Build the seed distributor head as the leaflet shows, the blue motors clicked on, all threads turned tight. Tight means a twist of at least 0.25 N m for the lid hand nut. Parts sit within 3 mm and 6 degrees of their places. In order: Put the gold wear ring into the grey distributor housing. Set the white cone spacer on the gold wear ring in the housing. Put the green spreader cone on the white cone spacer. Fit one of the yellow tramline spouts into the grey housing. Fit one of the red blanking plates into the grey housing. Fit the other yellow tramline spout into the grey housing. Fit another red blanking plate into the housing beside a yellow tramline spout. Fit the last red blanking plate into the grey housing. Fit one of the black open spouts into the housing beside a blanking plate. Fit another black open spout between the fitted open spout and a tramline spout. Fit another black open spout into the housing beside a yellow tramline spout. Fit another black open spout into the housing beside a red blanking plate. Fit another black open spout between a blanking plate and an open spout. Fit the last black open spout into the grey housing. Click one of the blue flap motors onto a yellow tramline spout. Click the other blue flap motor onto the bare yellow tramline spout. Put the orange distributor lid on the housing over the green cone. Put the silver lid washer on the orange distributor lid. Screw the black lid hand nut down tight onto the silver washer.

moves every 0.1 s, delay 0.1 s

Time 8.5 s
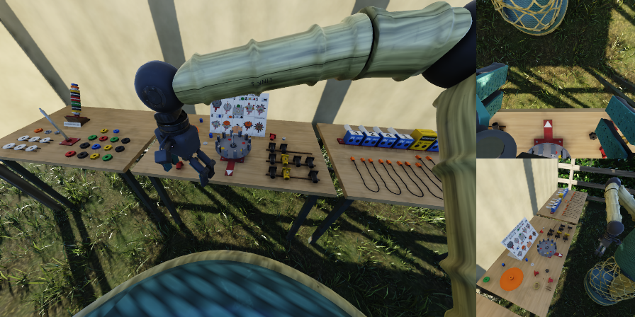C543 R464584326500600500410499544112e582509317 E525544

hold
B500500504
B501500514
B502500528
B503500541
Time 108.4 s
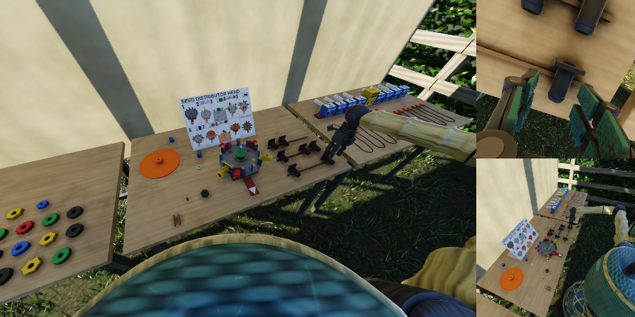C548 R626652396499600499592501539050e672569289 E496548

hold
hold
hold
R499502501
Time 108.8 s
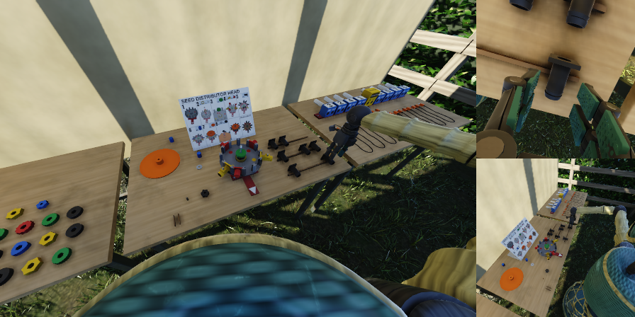C548 R627653396500600499593500536050e672569288 E496548

R498506502501499500500
R498512502
R499517501
R499520500
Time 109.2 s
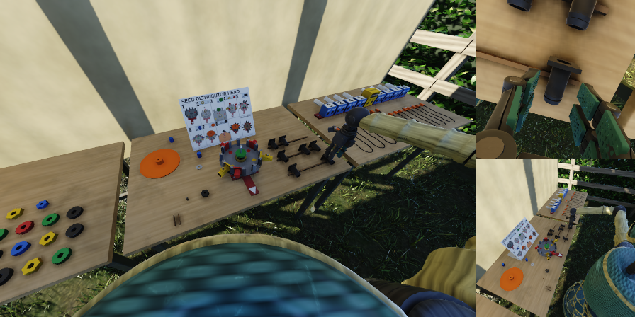C548 R627656397500600500593500536050e672570289 E496548

R499520500
R499514500
R499507500
R500502499
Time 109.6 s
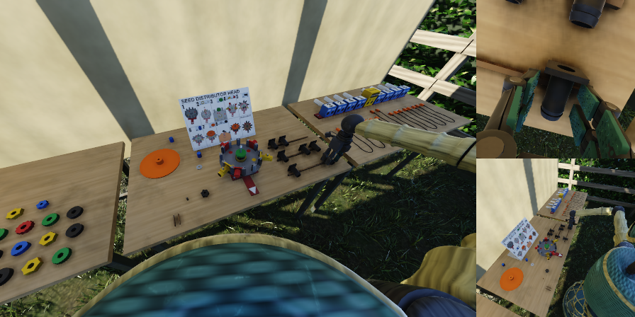C548 R627664397500600500593500537050e671571291 E496548

hold
hold
R500499500500500500467
hold
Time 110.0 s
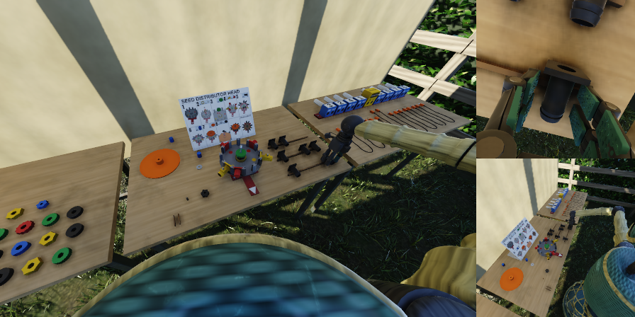C548 R627665397500600500593500536050e671571291 E496548

hold
hold
hold
hold
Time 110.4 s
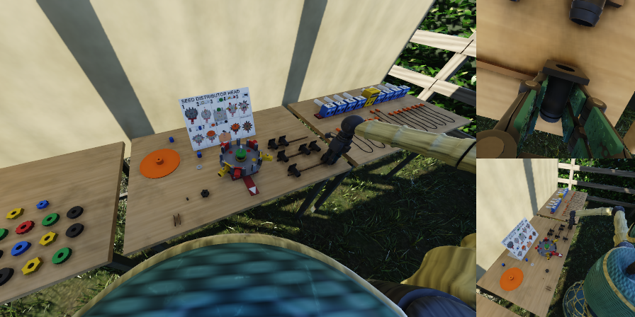C548 R627665397500600500593500536027e671571291 E496548

R498495500
R497489499
R490475496
R481461493
R465452488
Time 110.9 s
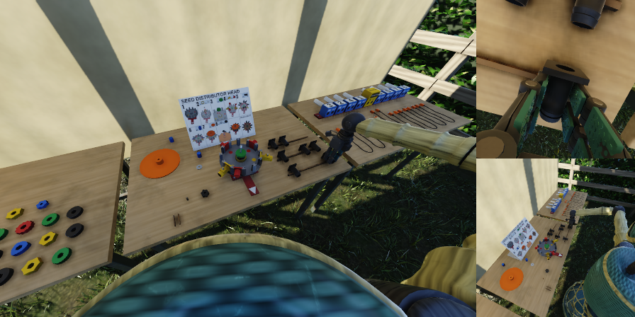C548 R625659396500600500593500536027e671570290 E496548

R451449484e498491503
R440452480
R435459478
R433473477
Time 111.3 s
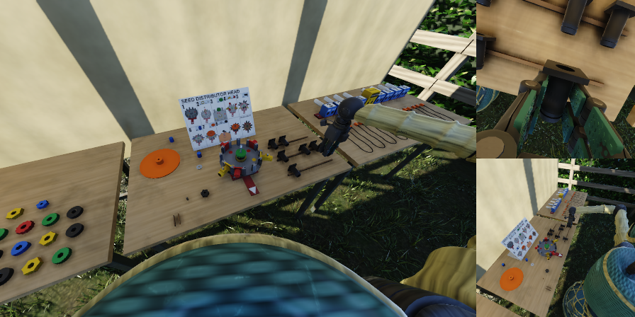C548 R606638390500600501593499536027e671565290 E496548

R433488477499501501500
R432497477e483491530
R432499477e480494534
R432500477
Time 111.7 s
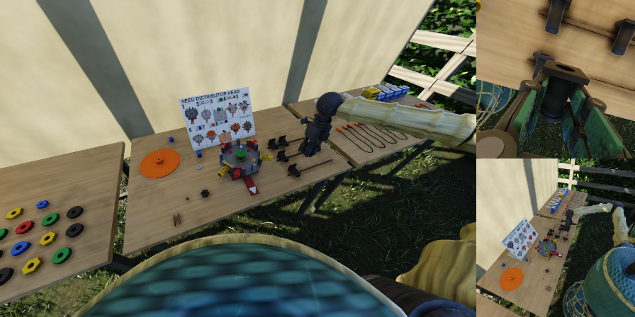C548 R577631381500600501593499536027e666560300 E496548

R432501477
R432501477
R432500477e462492544
R433500477
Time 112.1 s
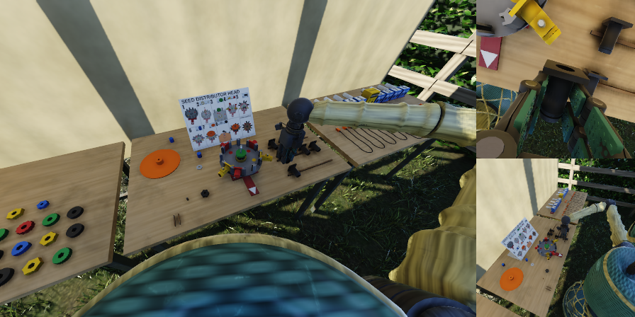C548 R548631371500600500593500536027e654555318 E496548

R436501478
R447501482
R458502486e468497527
R474505490
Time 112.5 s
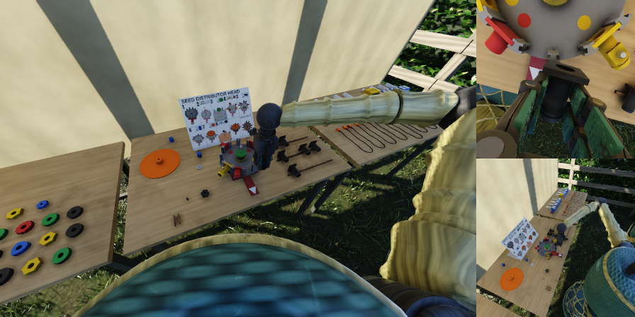C548 R522631363500600500593499536027e637551335 E496548

R487508495
R495507498
R498504500
R499502500
